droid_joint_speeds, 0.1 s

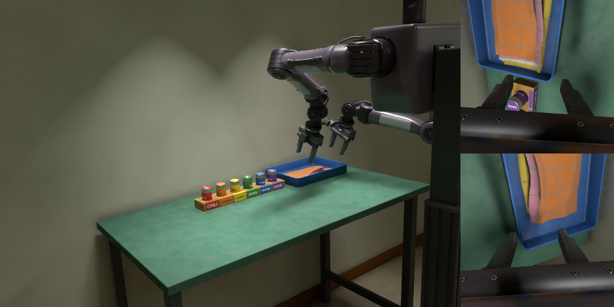R joints 4 5 -10 102 -6 -81 -72, 543 -173 954, 40 0 -92, 92 0 40, 60. L joints 90 16 -118 92 -56 -23 74, 531 40 966, 39 0 -92, -92 0 -39, 69. Torso joints 874. Base. Camera -789 1275 1412, 82 -53 -23, -55 -83 -6

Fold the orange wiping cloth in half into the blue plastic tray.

[-0.36, -0.12, 0.31, 0.59, -0.15, -0.33, -0.17, 0.38, 0.26, 0.53, -0.10, 0.76, -0.07, -0.05, 0.14, 0.32, -0.009, 0.000, 0.000, 0.00]
